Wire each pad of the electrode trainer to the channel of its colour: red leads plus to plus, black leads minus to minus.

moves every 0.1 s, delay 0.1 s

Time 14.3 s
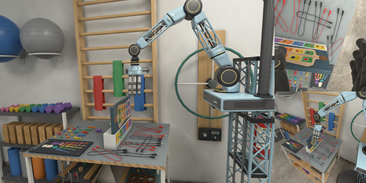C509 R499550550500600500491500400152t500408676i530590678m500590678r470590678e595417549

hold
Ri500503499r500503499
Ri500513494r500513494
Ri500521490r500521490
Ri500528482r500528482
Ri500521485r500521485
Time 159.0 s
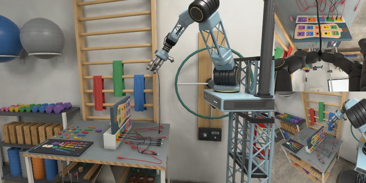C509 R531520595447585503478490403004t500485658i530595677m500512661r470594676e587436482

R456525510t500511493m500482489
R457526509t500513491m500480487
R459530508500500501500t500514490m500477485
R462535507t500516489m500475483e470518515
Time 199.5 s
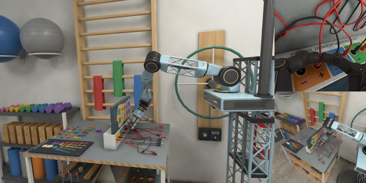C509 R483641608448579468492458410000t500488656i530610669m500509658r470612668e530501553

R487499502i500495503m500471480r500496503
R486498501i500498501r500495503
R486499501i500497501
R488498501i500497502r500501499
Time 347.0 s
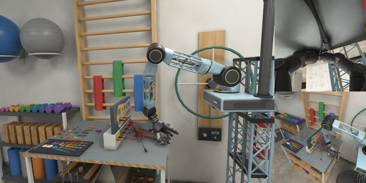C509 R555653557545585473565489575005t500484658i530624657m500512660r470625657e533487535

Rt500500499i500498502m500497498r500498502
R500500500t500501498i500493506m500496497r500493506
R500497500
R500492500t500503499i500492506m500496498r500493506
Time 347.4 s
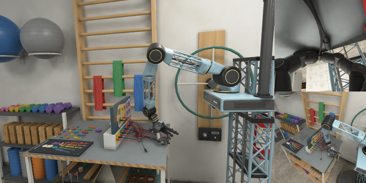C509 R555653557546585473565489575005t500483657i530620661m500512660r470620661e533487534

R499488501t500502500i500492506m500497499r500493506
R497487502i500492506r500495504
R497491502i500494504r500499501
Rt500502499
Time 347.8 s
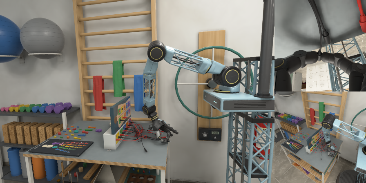C509 R554648558545585473565489575005t500484658i530611668m500511660r470614666e535483534

hold
hold
R499493500t500503498m500495497
R497484498500501500500t500505497i500494503m500493496r500497502
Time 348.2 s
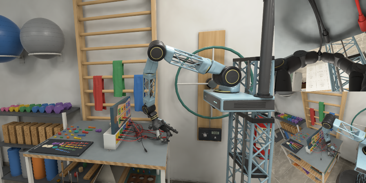C509 R554648558546585473565489575005t500484658i530609668m500511660r470616665e535482533

R490474492500502500500i500492505r500495504
R482470484499503500500i500492505m500492496r500494504
R471474475499504500500t500506497i500493504m500491496r500494504
R465484471500505499500t500507496i500493503m500490494
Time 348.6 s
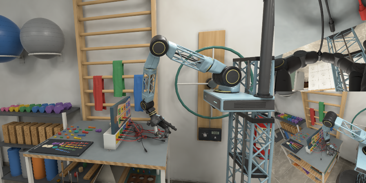C509 R547637552544585471568490573004t500484658i530601673m500511660r470610669e539474528

R465502472500505499500t500508495m500488493r500495503
R471519476500505500500t500509495i500496502m500486492r500495503
R481533484t500510494m500485491
R489538491499502500500t500511494m500483490r500496502
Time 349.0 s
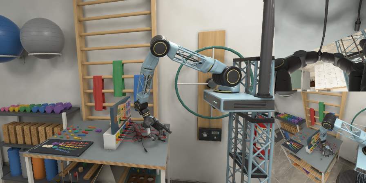C509 R535642543543585469572489568004t500484658i530596676m500511660r470605672e537480523

R495532496
R498522499i500499500r500497501
R500512500t500511493r500497501
R501511500t500509495i500498501m500486492
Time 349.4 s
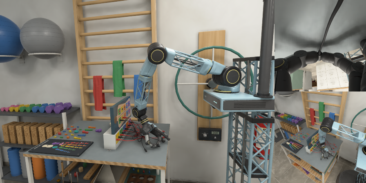C509 R533651541544584469573487568004t500484658i530598674m500511661r470600674e533489523

R501509501t500503499i500498501m500495498r500501500
R502507502497500503500t500499500i500498502m500501500
Ri500497502
Rt500498500
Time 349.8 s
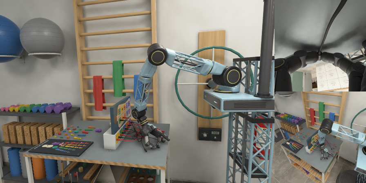C509 R533652541545585471573485567005t500484658i530602672m500512661r470602674e533490521

Rt500498500m500502500
Rt500496500i500494503m500504500
Rt500496500i500503499m500506500r500508495
Rt500497500i500513492r500513491
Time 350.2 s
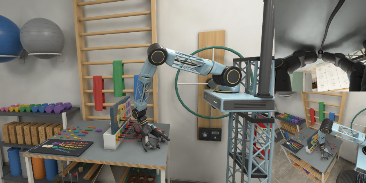C509 R533652541544585471573485567011t500481658i530603672m500515661r470602673e533490521

Ri500514491r500518487
Ri500515489r500514490
Ri500514488m500500499r500511491
Ri500514488r500506495
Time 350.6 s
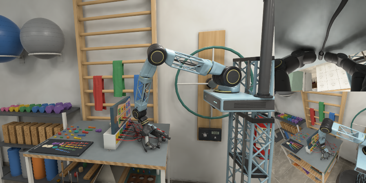C509 R533653541543585468573488568015t500479658i530621660m500518661r470621660e533490524

Ri500505495r500504497
Ri500500501
hold
Rt500500501
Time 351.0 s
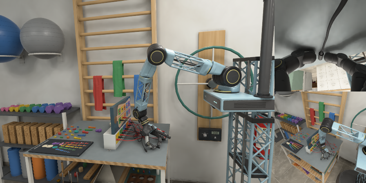C509 R533653541542585468573489568015t500479658i530626655m500518660r470625657e533489525

hold
Ri500498502
Ri500497502
Ri500497503
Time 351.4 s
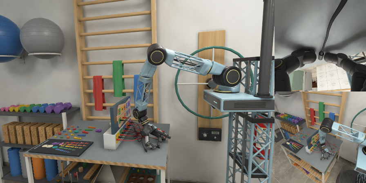C509 R533653541542585468573489568015t500480658i530626656m500518660r470625657e533489525

R501499501
R502494502500499500500
R504485505500498500500
R506470512500496501500t500500499i500500499
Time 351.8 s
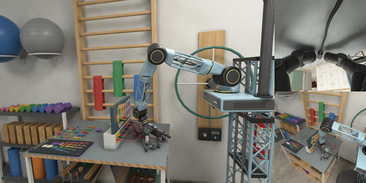C509 R534651542543585469572489568015t500479658i530623658m500518660r470625657e534487524

R508458519500494501500i500501499
R508451527501492501500
R507451532502491501500
R505455538502489502500
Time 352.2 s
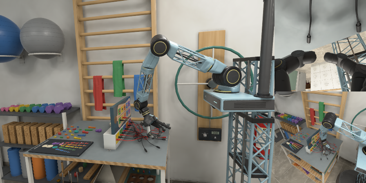C509 R537633552544586474565490575015t500480658i530625657m500518660r470625657e540472525

R506461544502487502500
R506472551502485502500
R507484555502484502500e501497503
R507497556502484502500e493512498
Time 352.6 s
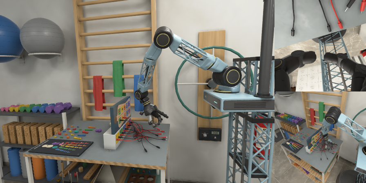C509 R540621572544588484550490586015t500479658i530625657m500518660r470625657e544464528

R507507555502484502500e487523495
R506522551502485502500e484529504
R505534546502487502500e482533513
R504540538502489502500e481538510
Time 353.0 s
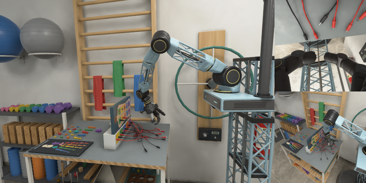C509 R542628593544590494532490594015t500479658i530625657m500518660r470625657e539474531

R504538530502491502500e483536507
R502529520502494502500e489526507
R502519512501496502500e494515508
R501509506
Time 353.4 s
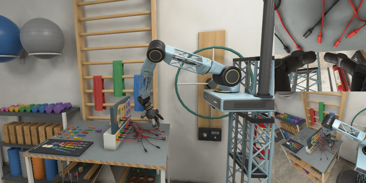C509 R543639601542591499524490597015t500479658i530625657m500518660r470625657e534484534

hold
hold
hold
R506507499499502496500
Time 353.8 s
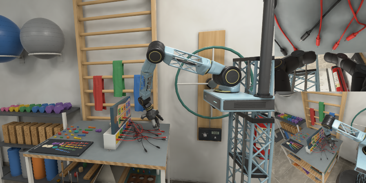C509 R543640602541591500523490597015t500479658i530625657m500518660r470625657e534485534

R512515497499503492500
R515521497498503490500
R514521497498502491500
R510520498498502494500
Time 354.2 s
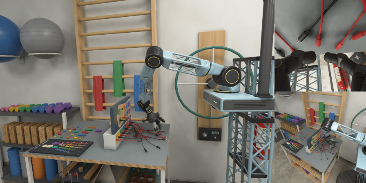C509 R549647601552586496525489596015t500479658i530625657m500518660r470625657e530496535

R504519499
R496514500500500500500
R493509501
R489504502
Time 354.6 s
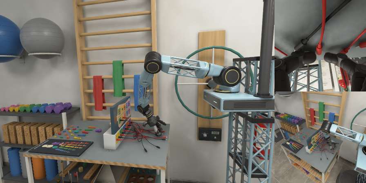C509 R549653601554584495525489596015t500479658i530625657m500518660r470625657e529502536

R488502503
R489502503
R491502502t500500501
R495502501
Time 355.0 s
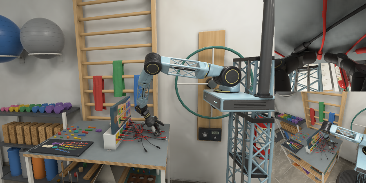C509 R544653602553584495525489596014t500480657i530625657m500518660r470625657e528504537

R498502501
Rt500499502
hold
hold
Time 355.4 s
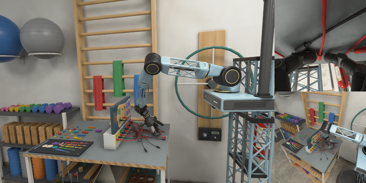C509 R544653602553584495525490596014t500480657i530625657m500518660r470625657e528504537

Rt500498502
Rt500501501m500498500
Rt500504501m500495500
hold
